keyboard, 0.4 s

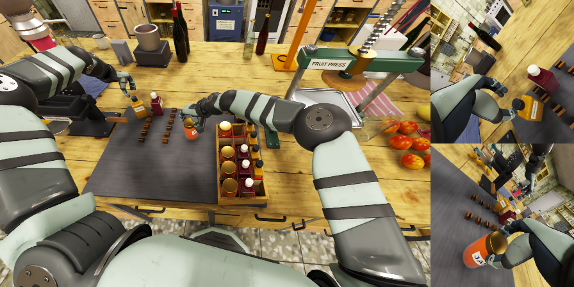R -106 498 442, -15 98 10, -82 -18 55, 45, tips 13 10 104, 20 67 105, 5 67 105, -9 34 51. L -374 450 582, 0 100 0, -8 0 -100, 35, tips 12 -15 105, 20 -63 106, 6 -63 106, -8 -34 55. Base. Head 13 56. Camera 621, 0 83 56, 100 0 0

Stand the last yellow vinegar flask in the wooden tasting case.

R> d34 r67 s17 q3 l1 x15 ring 0 1 -2
